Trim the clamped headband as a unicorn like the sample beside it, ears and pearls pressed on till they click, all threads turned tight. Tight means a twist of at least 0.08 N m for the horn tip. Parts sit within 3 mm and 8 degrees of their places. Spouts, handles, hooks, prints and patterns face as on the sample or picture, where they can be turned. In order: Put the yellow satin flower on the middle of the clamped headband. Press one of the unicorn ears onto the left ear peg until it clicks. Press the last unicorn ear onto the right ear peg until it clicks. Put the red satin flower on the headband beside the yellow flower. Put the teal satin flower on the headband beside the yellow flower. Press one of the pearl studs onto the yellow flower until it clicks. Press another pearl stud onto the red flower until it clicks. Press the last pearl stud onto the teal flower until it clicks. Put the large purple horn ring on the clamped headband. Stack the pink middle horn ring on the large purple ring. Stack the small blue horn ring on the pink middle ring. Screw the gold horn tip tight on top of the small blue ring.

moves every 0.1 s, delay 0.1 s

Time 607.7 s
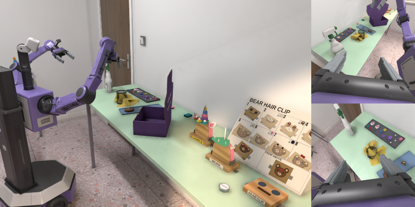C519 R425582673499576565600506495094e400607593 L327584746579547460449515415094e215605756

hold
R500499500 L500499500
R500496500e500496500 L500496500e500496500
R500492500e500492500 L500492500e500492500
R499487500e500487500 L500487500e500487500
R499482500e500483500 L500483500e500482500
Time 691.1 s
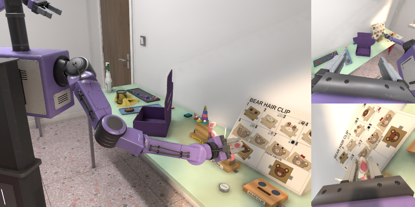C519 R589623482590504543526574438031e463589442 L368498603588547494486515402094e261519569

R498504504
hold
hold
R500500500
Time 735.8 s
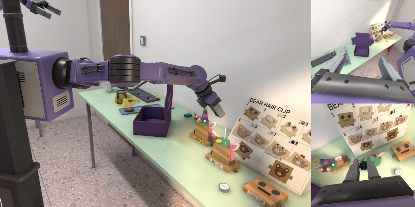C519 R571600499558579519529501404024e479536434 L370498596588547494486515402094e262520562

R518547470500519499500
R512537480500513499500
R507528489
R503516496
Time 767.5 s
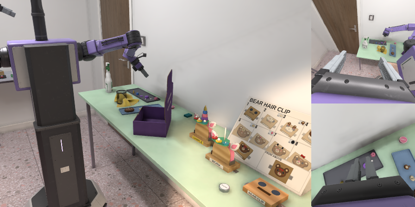C519 R482613722559579518529501404018e466533638 L274498671566547559560515421094e224520570

R500561480
R502556484
R505550488500499500500e501513516
R508538494
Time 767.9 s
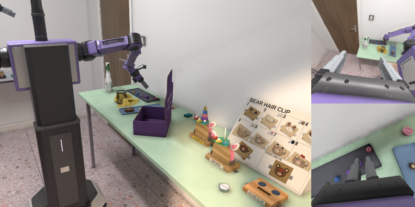C519 R482630716559579519529501404018e467538641 L274498671566547559560515421094e224520570

R509526498
R507514500
hold
hold
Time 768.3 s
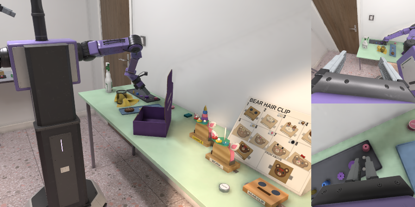C519 R485643714559579519530501405018e467541646 L274498671566547559560515421094e224520570

hold
R505506502
R510513504
R515520505500500501500
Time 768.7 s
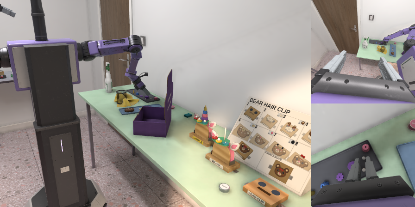C519 R486644714559579519530501405018e467541646 L274498671566547559560515421094e224520570

R516522505
R514519505
R511514503
R507508502
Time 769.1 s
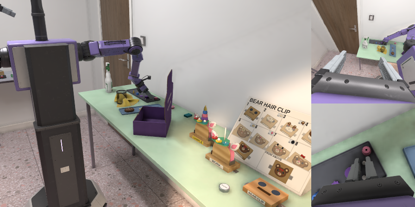C519 R491651716558579519530501405018e466545650 L274498671566547559560515421094e224520570

hold
hold
hold
R500500500500500500482
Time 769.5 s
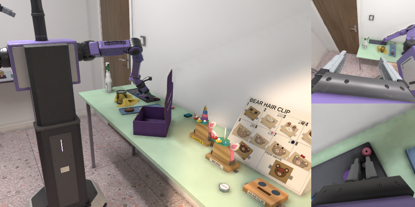C519 R492653717558579519530501405018e466546651 L274498671566547559560515421094e224520570

hold
hold
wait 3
R499491500
R499481500
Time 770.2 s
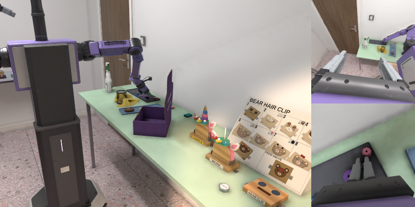C519 R492653717558579519530501405011e466546651 L274498671566547559560515421094e224520570

R497468502
R494458505e501482483
R487450510500499500500
R481444515
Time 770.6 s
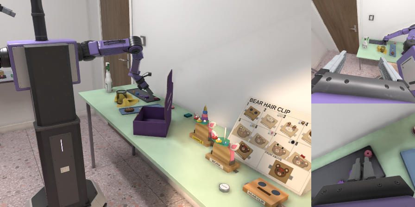C519 R491643718558579519530501405011e467543647 L274498671566547559560515421094e224520570

R477441519
R476440521500499500500
R475439521500498500500
R475439521e497487499
